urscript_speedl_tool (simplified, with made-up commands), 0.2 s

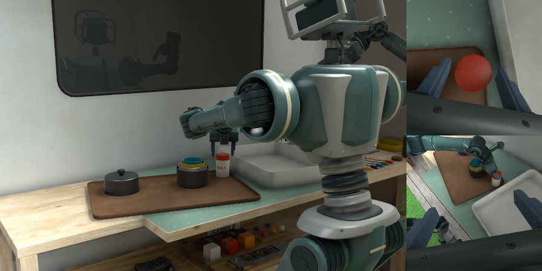R 438 66 1562, -82 57 2, -2 -7 100, 110. L 77 415 1692, -1 89 46, 100 0 3, 66. Base. Camera 1338, 0 20 98, 100 0 0

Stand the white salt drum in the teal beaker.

right: speedl(in_tool([0.000, 0.000, 0.000, 0.00, 0.00, 0.00]), a=5)
right: rq_move(0)
left: speedl(in_tool([0.000, 0.000, 0.000, 0.00, 0.00, 0.00]), a=5)
left: rq_move(155)
set_base([0.000, 0.000, 0.00])
